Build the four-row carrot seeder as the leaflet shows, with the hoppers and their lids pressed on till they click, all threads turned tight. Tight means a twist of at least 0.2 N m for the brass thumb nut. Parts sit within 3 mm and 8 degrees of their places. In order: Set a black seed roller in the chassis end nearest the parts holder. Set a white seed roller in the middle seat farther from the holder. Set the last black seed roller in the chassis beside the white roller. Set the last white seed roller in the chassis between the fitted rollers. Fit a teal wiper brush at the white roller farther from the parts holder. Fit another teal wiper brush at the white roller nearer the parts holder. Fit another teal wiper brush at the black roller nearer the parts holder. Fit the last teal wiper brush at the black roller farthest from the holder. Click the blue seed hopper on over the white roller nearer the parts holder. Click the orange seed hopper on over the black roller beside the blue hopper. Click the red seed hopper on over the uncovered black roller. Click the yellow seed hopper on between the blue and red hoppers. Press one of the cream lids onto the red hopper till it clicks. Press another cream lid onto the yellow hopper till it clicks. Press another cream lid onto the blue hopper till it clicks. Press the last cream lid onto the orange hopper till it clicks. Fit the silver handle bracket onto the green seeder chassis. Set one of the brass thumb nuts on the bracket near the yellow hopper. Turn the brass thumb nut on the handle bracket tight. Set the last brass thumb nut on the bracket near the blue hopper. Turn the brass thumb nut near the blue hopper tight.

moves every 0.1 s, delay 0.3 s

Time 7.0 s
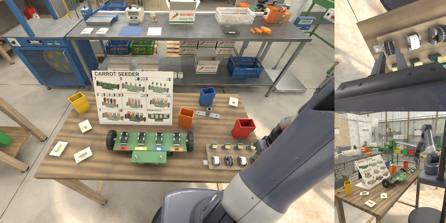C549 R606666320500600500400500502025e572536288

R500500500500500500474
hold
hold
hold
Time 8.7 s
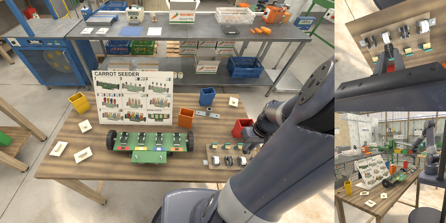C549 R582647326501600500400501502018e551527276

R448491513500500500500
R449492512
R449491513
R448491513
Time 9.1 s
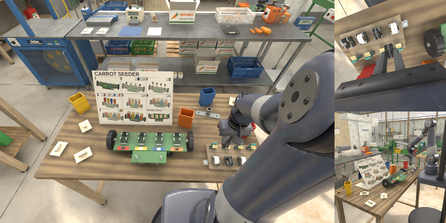C549 R560643332501600500400501502018e544526272

R449491514
R449492513
R450493513
R454501512
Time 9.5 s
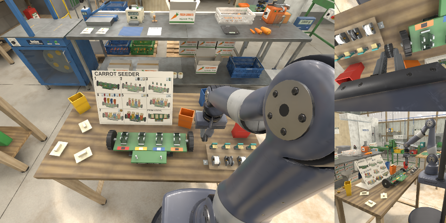C549 R537639337501600500400501502018e540526272

R462510510
R476517507
R490520503
R498513500
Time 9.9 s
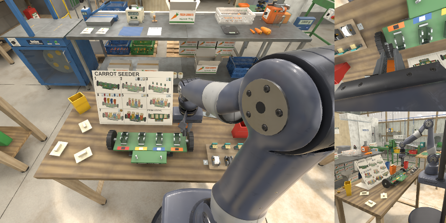C549 R517639342501600500400501502018e535527279

R500505500
hold
hold
hold
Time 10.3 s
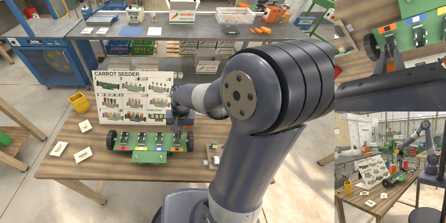C549 R514645343500600500400500502018e532528284

hold
R501499499
R502499499
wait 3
R498502500
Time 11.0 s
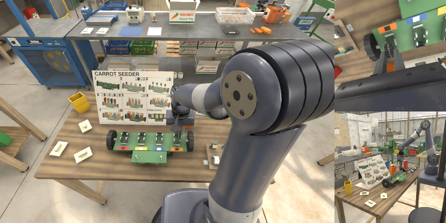C549 R514645343500600500400500502018e533528284

R496504501
R497503501
R499502500
R501505500
R501510500
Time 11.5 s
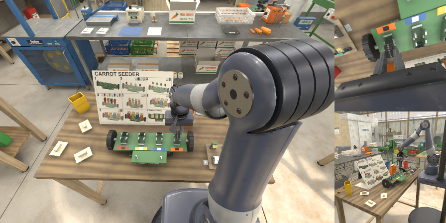C549 R513646343500600500400500502018e532529285

R501513500
R501513499
R501513499
R501511500
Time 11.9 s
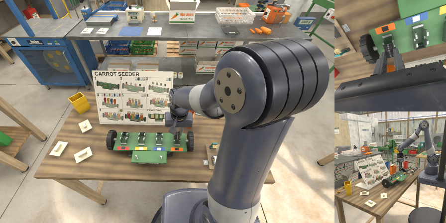C549 R513650344500600500400500502018e531530288

R500507500
hold
hold
R500501499500500500510
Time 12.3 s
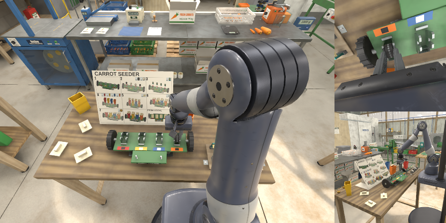C549 R513655344500600500400500502018e530531291

R500501499500500500507
hold
hold
R501496500
R502487500
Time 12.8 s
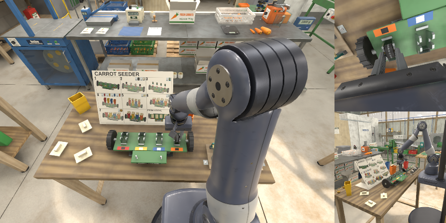C549 R513655344500600500400500502025e530531291

R508481498
R518479494
R529486490
R539497488
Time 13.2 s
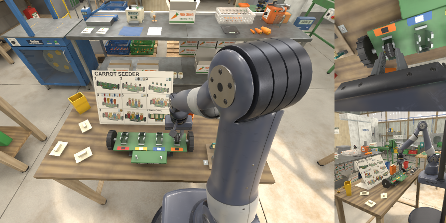C549 R513651343500600500400500502025e531530287

R545505486
R548508485
R548508485
R546507486
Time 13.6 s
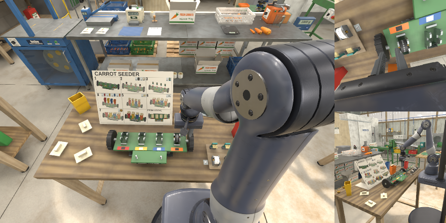C549 R527647339500600500400500502025e538527281

R546507486
R547507486
R547508486
R547508486500500500500
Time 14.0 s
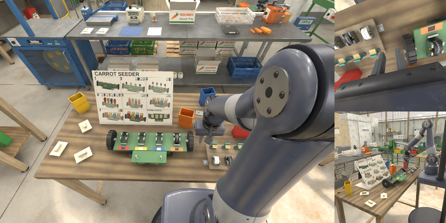C549 R548651333500600500400500502025e543527279

R546507486
R546507487
R546510487
R541513488
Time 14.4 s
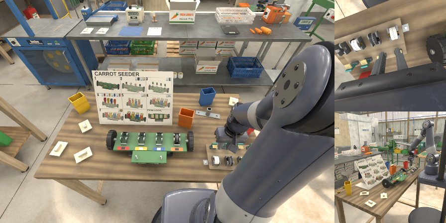C549 R569654326499600500400499502025e550528280

R532515491
R517517496
R507514499
R502507500
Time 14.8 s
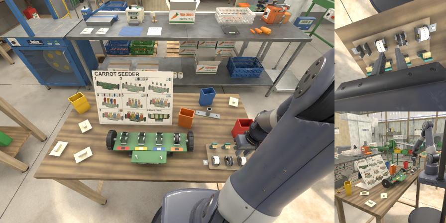C549 R587659321499600500400499502025e560530284

hold
hold
hold
hold
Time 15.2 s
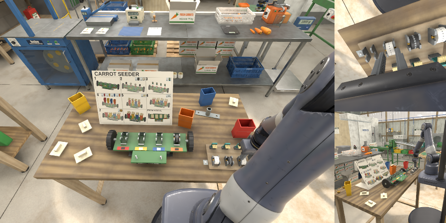C549 R591664320500600500400500502025e563532287

R499506500
R499511500
R500508500
R500503500
hold
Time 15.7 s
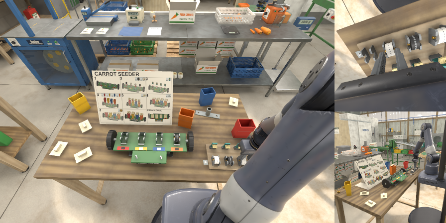C549 R590666320500600500400500502025e565533289

hold
R500500500500500500474
hold
hold
hold
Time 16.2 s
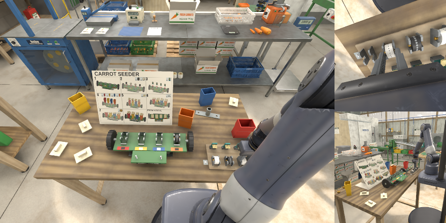C549 R590667320500600500400500502025e565534289

hold
hold
R500490499
R499479500
R498466500
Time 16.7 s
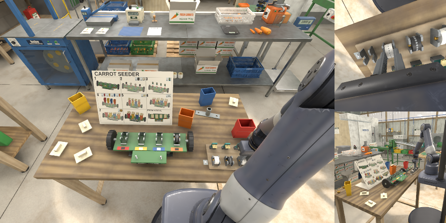C549 R590667320500600500400500502018e565534289

R494457501
R482458503
R468467505
R458480508
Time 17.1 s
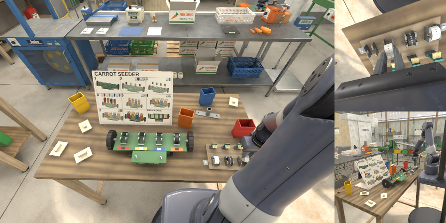C549 R589653321500600500400500502018e556528279

R453492509
R450497510
R450498510
R451499509
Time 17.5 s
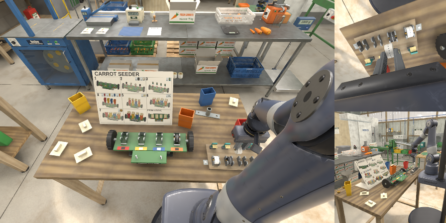C549 R572643324501600500400501502018e546525270

R451499510
R450498510
R450498511
R450498510500501500500
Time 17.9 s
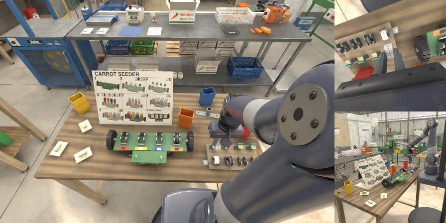C549 R550642329501600500400501502018e542525268

R450499510
R450499511500500501500
R450498511
R450498511
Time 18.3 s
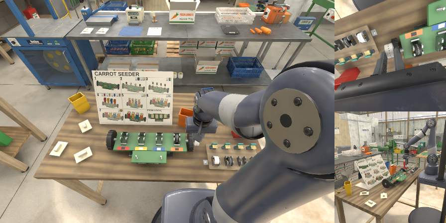C549 R527641333501600500400501503018e538525271

R451498511
R449498511
R450498510
R450498510
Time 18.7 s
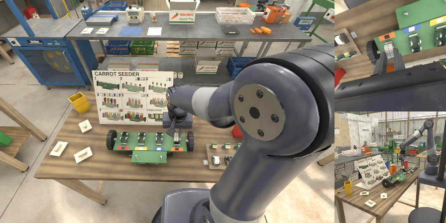C549 R505640338500600500400500503018e531527278

R451499510
R453502510
R460505509
R475511505
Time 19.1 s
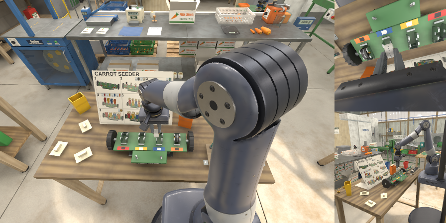C549 R483639342500600500400500503018e522531286

R490515502
R498510500
hold
hold
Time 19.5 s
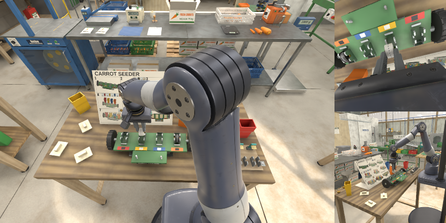C549 R471644345500600499400500503018e514535291

hold
R501502499
R500505499
R500508499501499499500
R501510499
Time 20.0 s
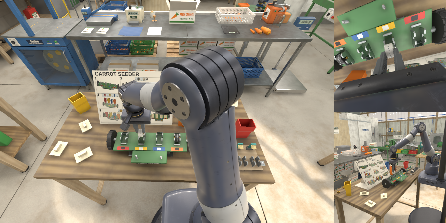C549 R470645345500600500400500503018e513535292

R501512499500500500500
R501513500
R501514500
R501511500
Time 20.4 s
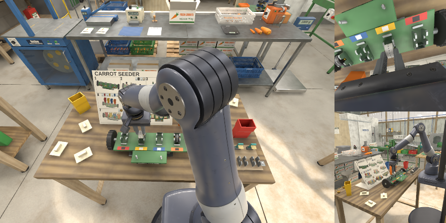C549 R470649344501600500400501502018e511537294

R501506500
hold
hold
R501501500500500500510
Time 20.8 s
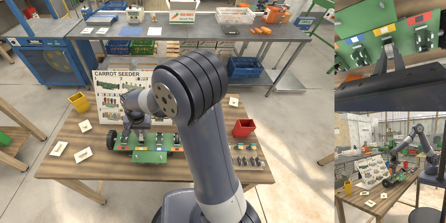C549 R470655345501600500400501502018e510539296

R501501500500500500507
hold
hold
R501495499
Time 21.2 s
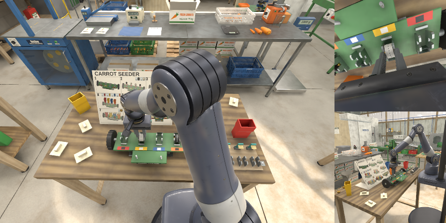C549 R470655345500600500400500502025e509539296

R502486499
R509480498
R522478495
R535484491
R545494489
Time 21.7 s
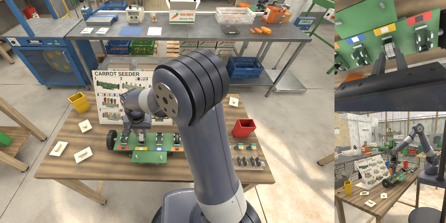C549 R471651344500600500400500502025e512536293

R548502489
R551504488
R551504488
R551504488
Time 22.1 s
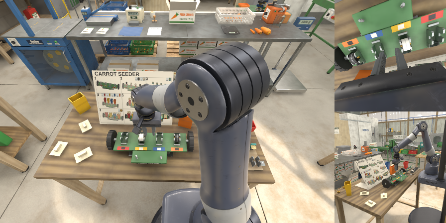C549 R486646341500600500400500502025e523531287

R551504488500500500500
R551504488
R551504488
R549504489
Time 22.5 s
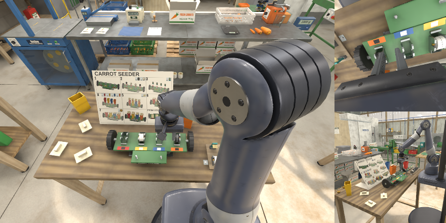C549 R509648336500600500400500502025e532528281

R550504489
R550504489
R551504488
R549504489
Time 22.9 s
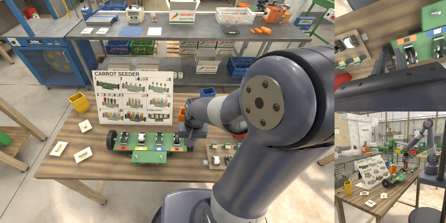C549 R531650331500600500400500502025e539526276

R551504489
R550505490
R546509490500500500500
R542517491
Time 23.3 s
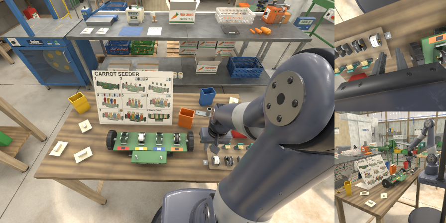C549 R553652325500600500400500502025e544526275

R531522494
R516522498
R505517500
R501508500
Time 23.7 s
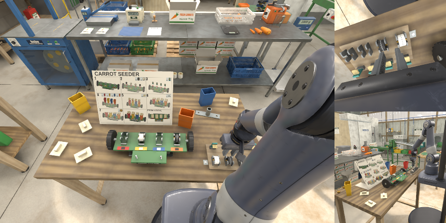C549 R572658321499600500400499502025e553528282

hold
hold
hold
R499506500
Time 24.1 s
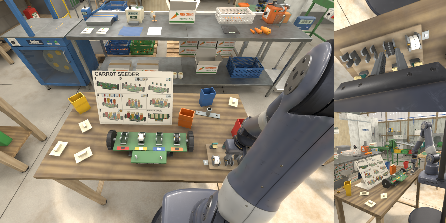C549 R575664320500600500400500502025e556530286

R499511500500501500500
R499508500
R500503500
hold
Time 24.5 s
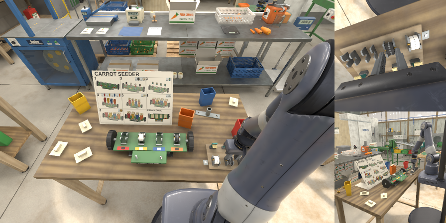C549 R575666321500600500400500502025e557531289

hold
R500500499500500500474
hold
hold
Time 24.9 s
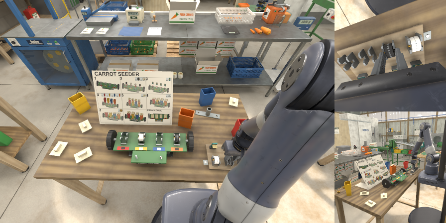C549 R574667321500600500400500503025e557532289

hold
hold
hold
R500489500
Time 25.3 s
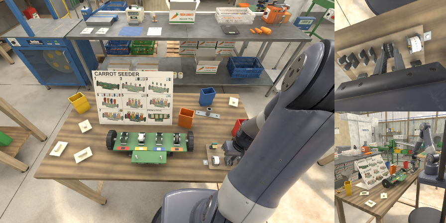C549 R574667321500600500400500503018e557532289

R500477500
R498464500
R493456501
R479458504
R465469507
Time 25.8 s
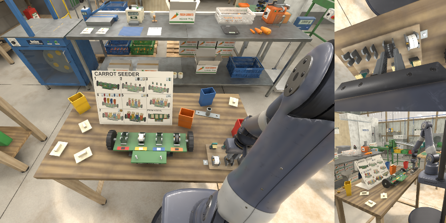C549 R574658321500600500400500503018e552528280

R455483509
R451493509
R449498509
R448499510
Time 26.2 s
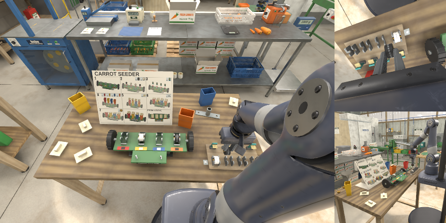C549 R560644324501600500400501503018e543525267

R447498511500500500500
R448498510
R448499510
R448499511
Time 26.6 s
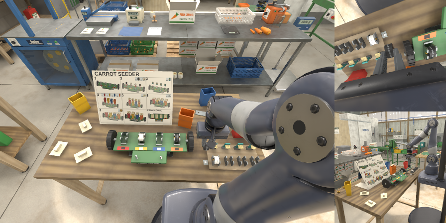C549 R537642328501600500400501503018e540525267

R448499510
R448498510
R449498510
R447499511
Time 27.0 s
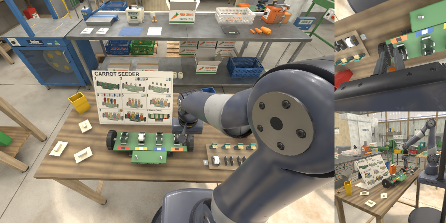C549 R514642332501600500400501503018e535526273

R447499511
R447499510
R448498510
R447498511
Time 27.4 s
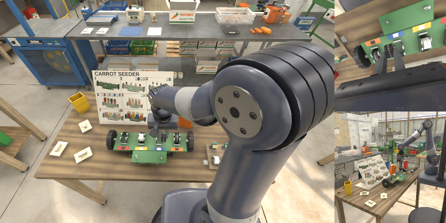C549 R491641337501600500400501503018e526529281

R449498510
R449499510
R452501509
R459504508
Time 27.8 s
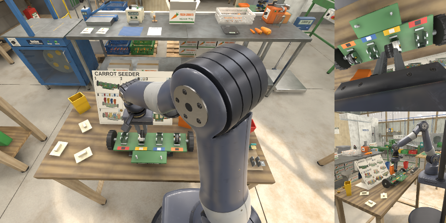C549 R468640342501600500400501503018e514534288

R473511505
R488515502
R497510500
hold
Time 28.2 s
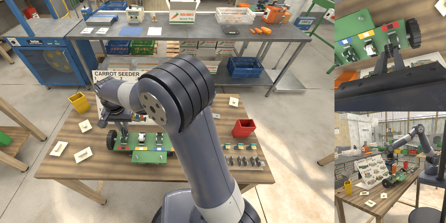C549 R450642345501600500400501503018e503541294

hold
hold
hold
R501506499
R501513499500499500500
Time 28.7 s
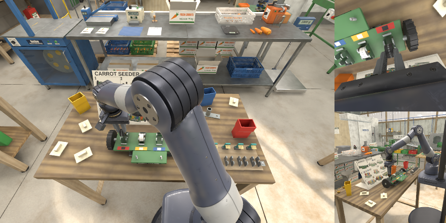C549 R449645345500600500400500503018e502542295

R501516499
R501515499
R501515499
R501512500
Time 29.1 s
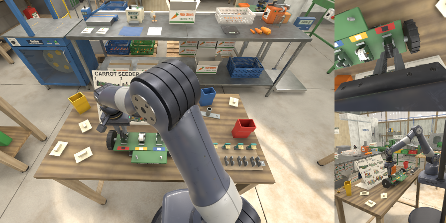C549 R449650345500600500400500502018e500544296

R501507500
hold
hold
R501502500500500499510
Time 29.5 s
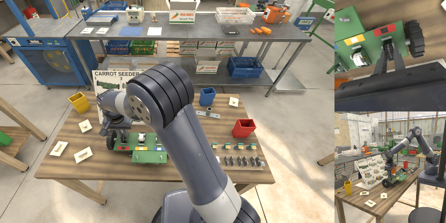C549 R449655345500600500400500502018e498545298

R501502500500500500507
hold
hold
R502496500
R502486500
